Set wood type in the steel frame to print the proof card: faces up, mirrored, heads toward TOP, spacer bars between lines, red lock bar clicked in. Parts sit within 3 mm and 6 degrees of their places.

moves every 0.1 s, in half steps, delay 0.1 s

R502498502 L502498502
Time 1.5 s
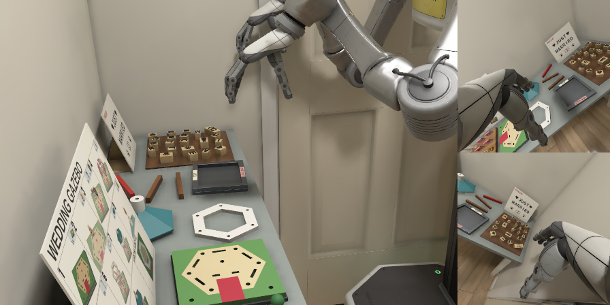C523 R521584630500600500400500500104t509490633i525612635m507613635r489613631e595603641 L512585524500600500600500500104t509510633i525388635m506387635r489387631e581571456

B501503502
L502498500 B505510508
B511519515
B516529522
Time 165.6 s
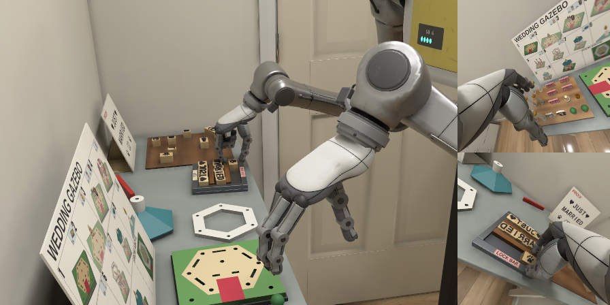C523 R495640564500600502400500497017t515527634i516574636m507546577r489545567e603614574 L519596392500600500591500540104t509510633i525388635m506387635r489387631e609582358

R500466502500502500500m500500502r500499503
R497462512498512496500
R494468524497526490500m500501502
R489480541494544479500
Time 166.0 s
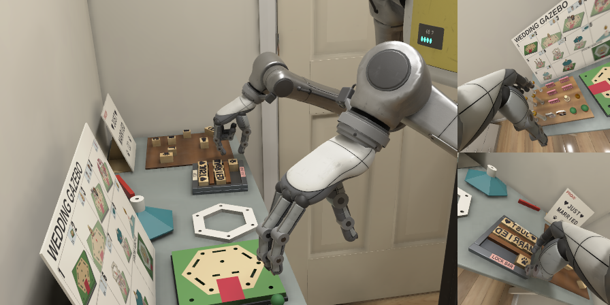C523 R495633566502600501400502504017t515527634i516574636m507546579r489543571e600614575 L519596392500600500591500540104t509510633i525388635m506387635r489387631e609582358

R484492559488562473500
R481498569484572473500
R482500573484576477500
R484500575483578483500
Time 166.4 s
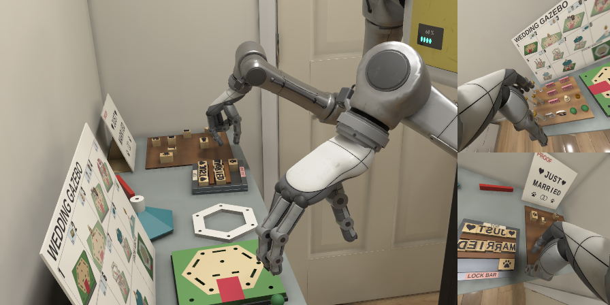C523 R492632578517597486414522546017t515527634i516574636m507547580r489543571e585616570 L519596392500600500591500540104t509510633i525388635m506387635r489387631e609582358

R486500575485578489500
R488500575488578495500
R490498573492578501500
R491498571498580506500e459498483
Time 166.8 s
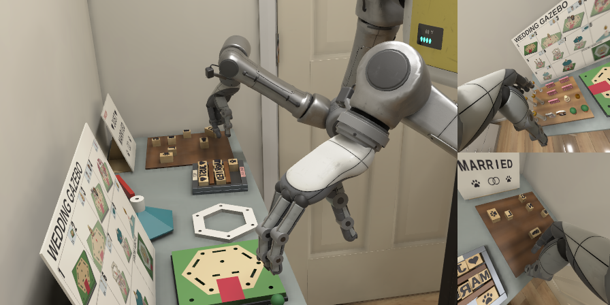C523 R488632593509593465454535582017t515527634i516574636m507547580r489543571e571617565 L519596393500600500591500540104t509510633i525388635m506387635r489387631e609582358

R491500570506580506500
R491498568514580507500
R489498565522582506500
R487500563528582500500
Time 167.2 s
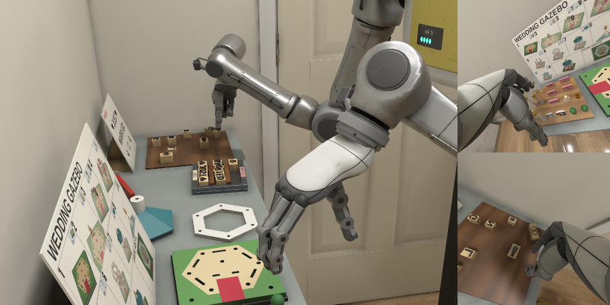C523 R485632608484594471507530595017t515527634i516574636m507547580r489543571e562616561 L519595393500600500591500540104t509510633i525388635m506387635r489387631e609582358

R485500561530582496500
R486498559531580492500e412472471
R486498555529572490500e395462456
R487506539523556490500e409462463
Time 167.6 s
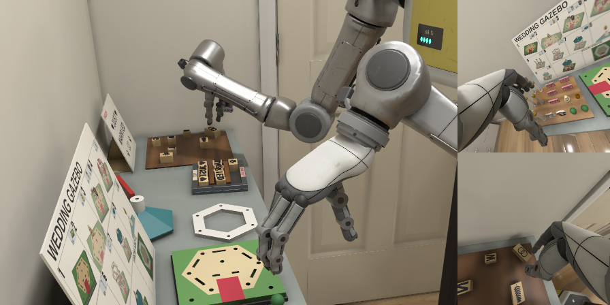C523 R482632623479598503561511578017t515527634i516574636m507547580r489543571e547612557 L519595393500600500591500540104t509510633i525388635m506387635r489387631e609582358

R490514523517538489500e438468477
R497516514511520493500e465482485
R502514504e483492487
R502512500
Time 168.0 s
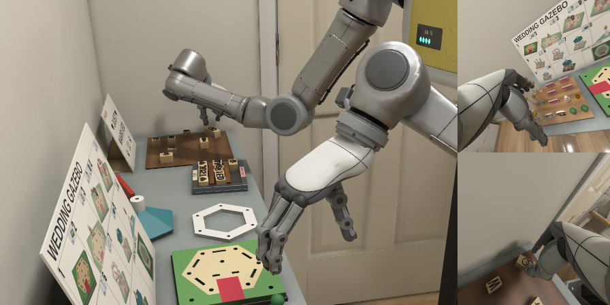C523 R480635628487598516579500562017t515527634i516574636m507547580r489543571e533606551 L519596393500600500591500540104t509510633i525388635m506387635r489387631e609582358

R502506498
R502502500
hold
hold
hold
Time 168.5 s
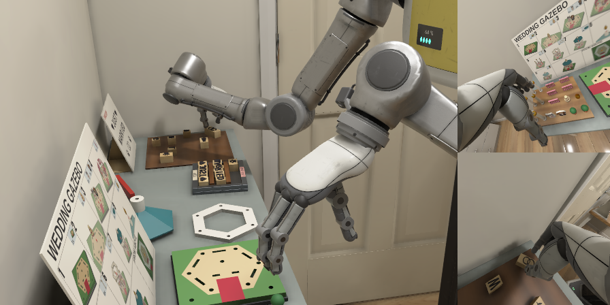C523 R480636628488598516578500562017t515527634i516574636m507547580r489543571e533606550 L519596393500600500591500540104t509510633i525388635m506387635r489387631e609582358

R502506500
R502516500
R504520500500502500500
R504520500t501502500i500498500
R502514500t501505500i500494500
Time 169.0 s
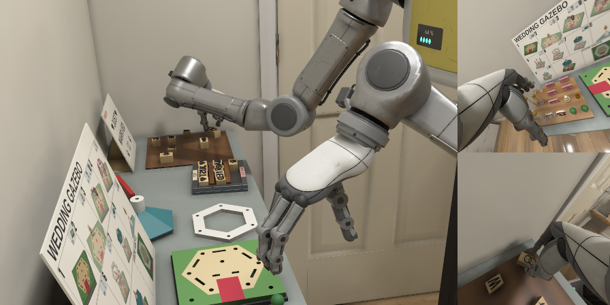C523 R480639628488598517579499562017t515527634i516574636m507547580r489543571e533606550 L519596393500600500591500540104t509510633i525388635m506387635r489387631e609582358

R502506498t501505500
R502500498t501504500i500494500
Rt500499500i500498500
Rt500504499i500494498
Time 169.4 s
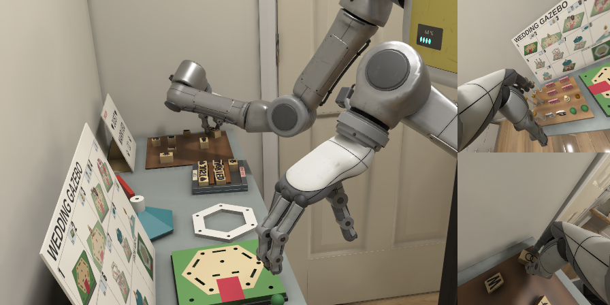C523 R480642628488598517579499561010t515532634i516569636m507547580r489543571e534606550 L519596393500600500591500540104t509510633i525388635m506387635r489387631e609582358

Rt500509498i501491497m500500497r500500497
Rt501513497i502489497
R502498500t501512496m500500496r500500497
R502494500t501512497i502489497m500500497r500500497
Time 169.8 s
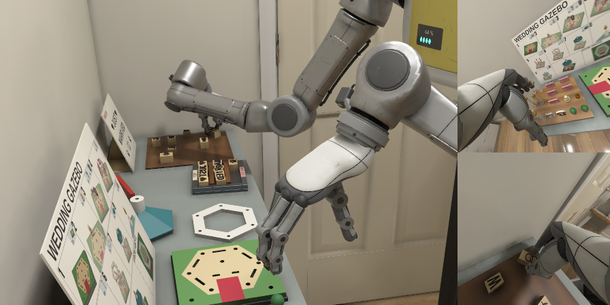C523 R480642628488598517579499561010t515531634i517567635m507547578r489543569e534606550 L519596393500600500591500540104t509510633i525388635m506387635r489387631e609582358

R502470500t501511497m500500497r500500497
R502444498500498502500t501511497m500500497r500500497
R505440488496486504500t501511497m500500497r500501497e495500482
R510454475491472507500t501511497m500500497r500501497e507508460
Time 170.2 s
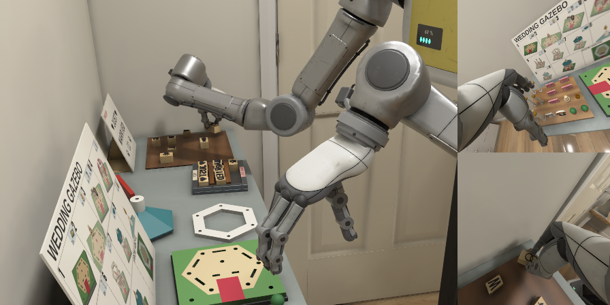C523 R480636628487598517579500562009t516533634i517568636m507547574r489543565e533606550 L519596393500600500591500540104t509510633i525388635m506387635r489387631e609582358

R515476455485452513500t501511497m500500497r500501497
R521492439479434516500t501511497m500500497r500501498
R521498431477422514500
R519498427475418510500t501511497m500501498r500502499
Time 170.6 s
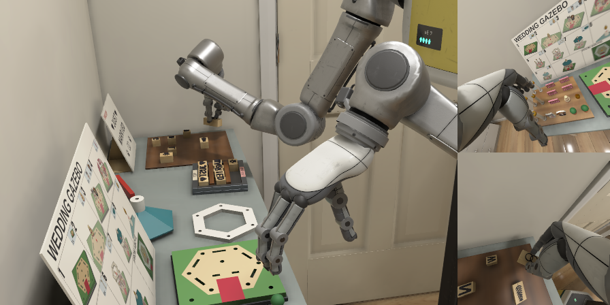C523 R482630619476597499552514584009t516533634i517568636m507547570r489545561e540610541 L519596393500600500591500540104t509510633i525388635m506387635r489387631e609582358

R518500425475416506500e560524500
R516500425478416502500e559522516
R514500423484418499500e549516514
R514498421490420497500e542512507
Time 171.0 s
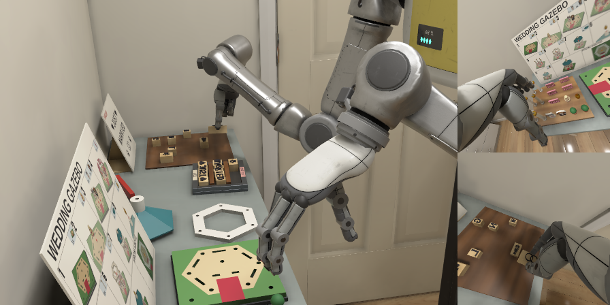C523 R486630601481593469494530595009t516533634i517568636m507548568r489547560e553616539 L519596392500600500591500540104t509510633i525388635m506387635r489387631e609582358

R514498419496420500500e544512503
R514500417502422502500
R514500415506424506500
R516498417509424511500e578512530
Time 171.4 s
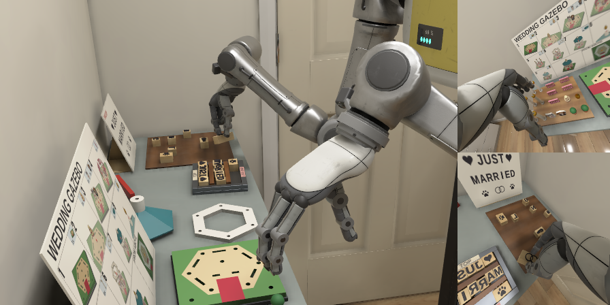C523 R489630583503593463442532575009t516533634i517568636m507548568r489547560e564619540 L519596392500600500591500540104t509510633i525388635m506387635r489387631e609582358

R518498417511426517500e605510574
R520500417510428521500e615500603
R520500421506432525500e606488612
R519504427502438526500e592476611
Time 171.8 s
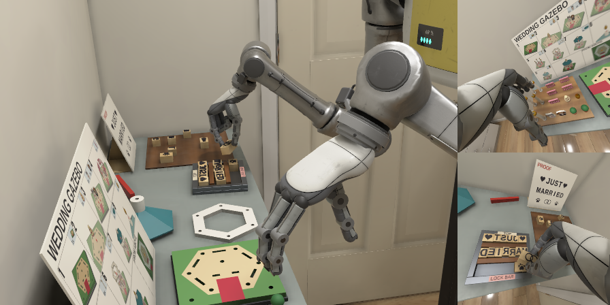C523 R493629565510597478408517534009t516533634i517568636m507548568r489547560e584620552 L519596392500600500591500540104t509510633i525388635m506387635r489387631e609582358

R516510443498452522500e569472591
R513514463497468516500e547476566
R507516482495484508500e527486536
R504516494
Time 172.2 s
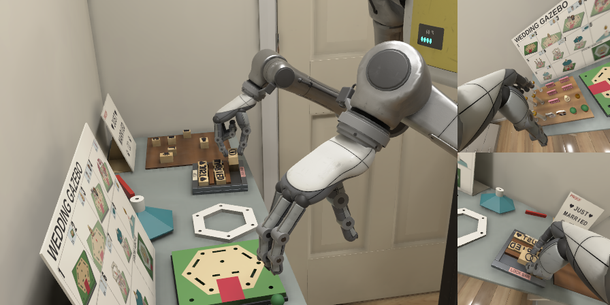C523 R495631553502599483400502499009t516533634i517568636m507548568r489547560e599615571 L519596392500600500591500540104t509510633i525388635m506387635r489387631e609582358

R502512500
R502508502498500502500
hold
hold
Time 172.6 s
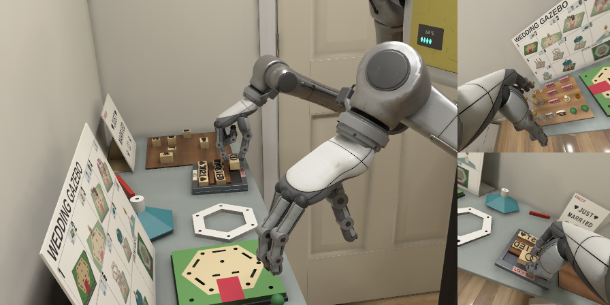C523 R496633552501598482400501496009t516533634i517568636m507548568r489547560e601615572 L519596392500600500591500540104t509510633i525388635m506387635r489387631e609582358

hold
hold
R502512500500504500500e502498500
R502522500500506500500e508496503
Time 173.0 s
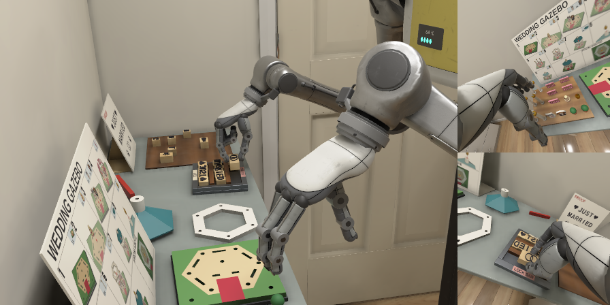C523 R496634552501598481400500497009t516533634i517568636m507548568r489547560e602615572 L519596392500600500591500540104t509510633i525388635m506387635r489387631e609582358

R502524502e509494509
R502520504500502500500e505494514
R502514504e503496510
R500506504t501508498i501491497e500498504
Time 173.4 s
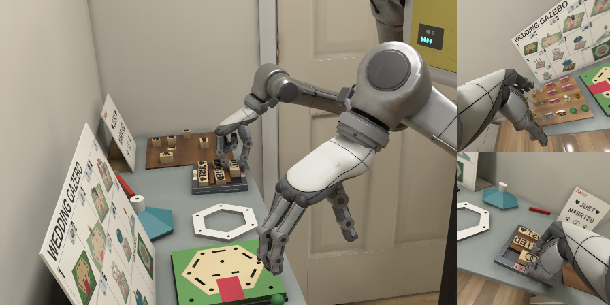C523 R496639553501598481400501500009t516533634i517568636m507548568r489547560e604613574 L519596392500600500591500540104t509510633i525388635m506387635r489387631e609582358

R502502502t500503499i500497499
Rt500499500i500501500
hold
Ri500501500
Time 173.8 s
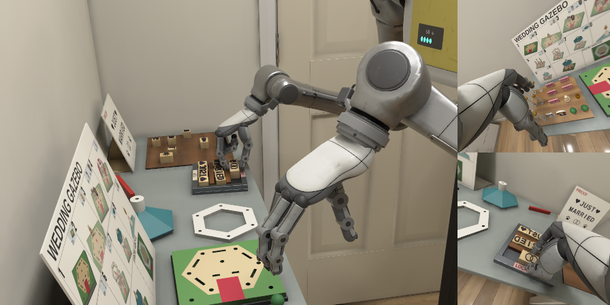C523 R496640553501598481400501500011t515531634i517569636m507548568r489547560e604613575 L519596392500600500591500540104t509510633i525388635m506387635r489387631e609582358

Rt500499500i500501500
Rt500497500i500503500
Rt499496500i500503500
Rt500498500i500504500m500499504r500498504
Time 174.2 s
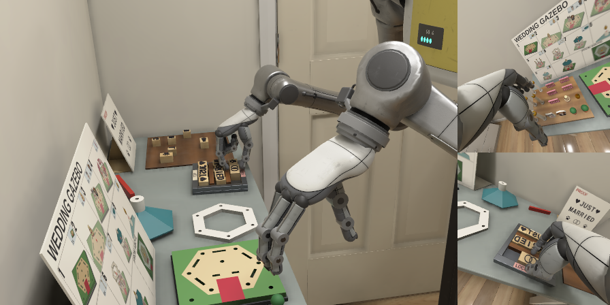C523 R496640553501598481400501500015t515529634i517571636m507548568r489547560e604613575 L519596392500600500591500540104t509510633i525388635m506387635r489387631e609582358

Ri500502500m500498507r500499506
Rm499498508r500499506
Rm499500507r500499506
Rr500498504
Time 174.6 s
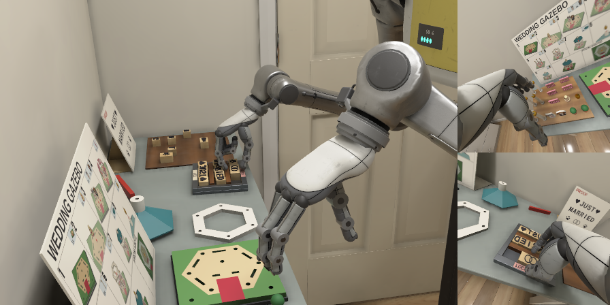C523 R496640553501598481400501500016t515528634i517574636m507546576r489545567e604613575 L519596392500600500591500540104t509510633i525388635m506387635r489387631e609582358

Ri499500500r500499503
hold
R500496502m500500501
R500482502
R500468502502498500500
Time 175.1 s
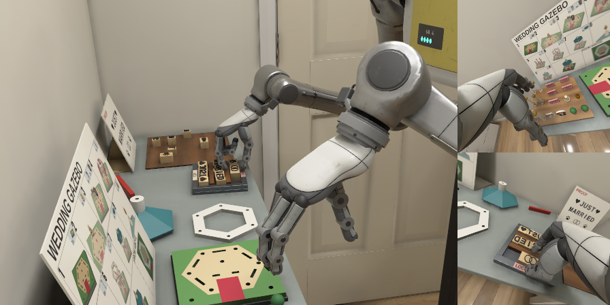C523 R496639553501598481400501500017t515528634i516575636m507547579r489544571e604613575 L519596392500600500591500540104t509510633i525388635m506387635r489387631e609582358

R492462505502490496500
R479468512503478492500m500501501
R458480523505458486500
R441492532509442483500
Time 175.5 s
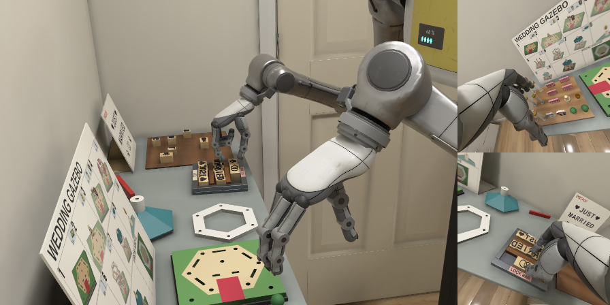C523 R493633554505598483400503492017t515528634i516575636m507547579r489544571e597611582 L519596392500600500591500540104t509510633i525388635m506387635r489387631e609582358

R433496539511434485500r500500501
R431498541513430489500e376434573
R431494541510430495500e386436552
R433494539508430501500e397438534
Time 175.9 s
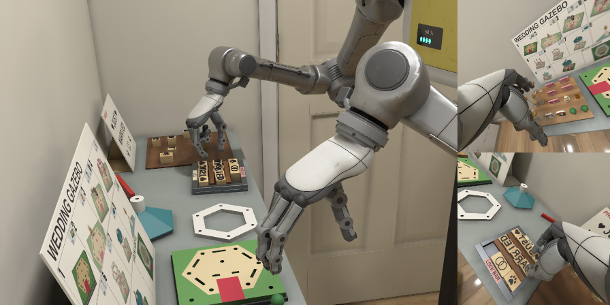C523 R480633562521598498416517448017t515528634i516575636m507547580r489544571e571599602 L519596393500600500591500540104t509510633i525388635m506387635r489387631e609582358

R437494539506432506500e410444521
R437496541501434510500e419450512
R437496541493434512500e422456502
R439496542487434513500e421460490
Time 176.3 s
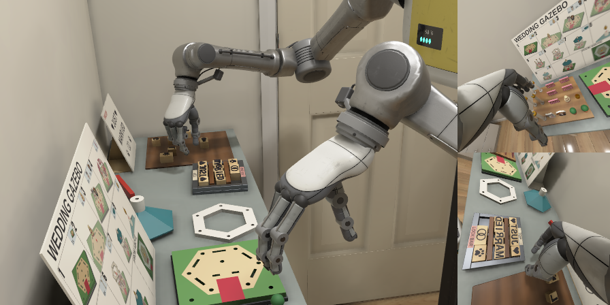C523 R465632572515598512453518414017t515528634i516575636m507547580r489544572e552586608 L519596393500600500591500540104t509510633i525388635m506387635r489387631e609582358

R441496542485436513500
R447498538483442511500
R460504529485456507500
R475510518490472505500
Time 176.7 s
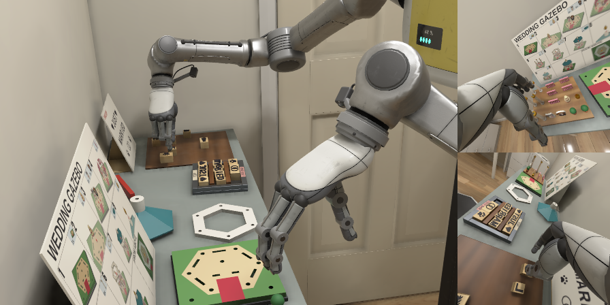C523 R452632581503600505497505400017t515528634i516575636m507547580r489544572e534577604 L519595393500600500591500540104t509510633i525388635m506387635r489387631e609582358

R489512509496484502500
R498512504
R502510500
R502506498
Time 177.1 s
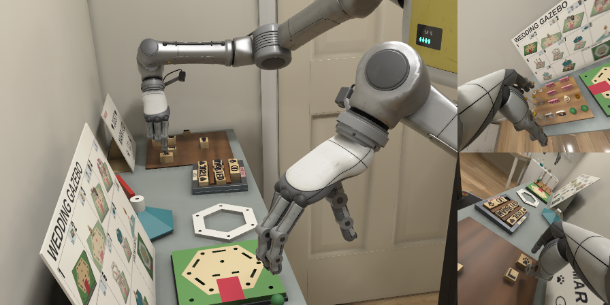C523 R448635583501600499511499401017t515528634i516575636m507547580r489544572e526575600 L519595393500600500591500540104t509510633i525388635m506387635r489387631e610582358

hold
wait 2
R504498500
hold
R504496498
